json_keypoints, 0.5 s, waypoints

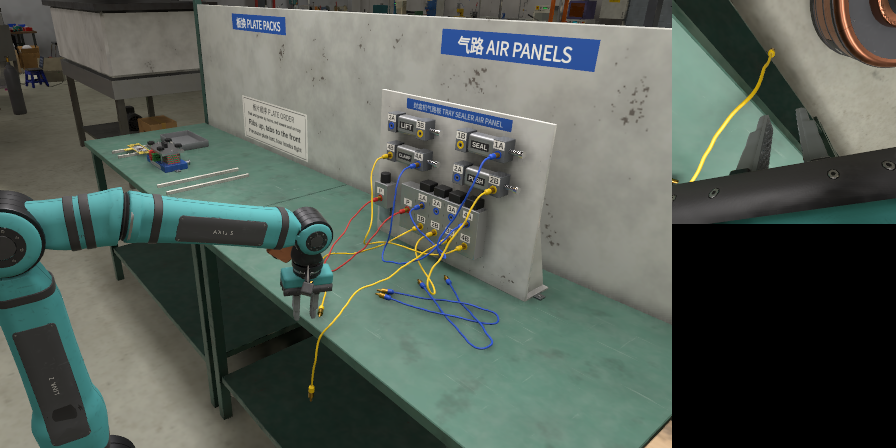R 532 105 907, -4 11 -99, -100 -1 4, 28. Base. Camera 318 -902 1597, 25 88 -41, 96 -28 0
{"arm": {"points": [536.9, 91.7, 1026.1, 555.5, 105.4, 906.0, 508.0, 105.1, 908.0]}, "base": [0.0, 0.0, 0.000]}

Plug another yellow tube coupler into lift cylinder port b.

{"arm": {"points": [496.5, 110.4, 954.8, 520.4, 102.2, 835.1, 480.3, 76.8, 838.3]}}
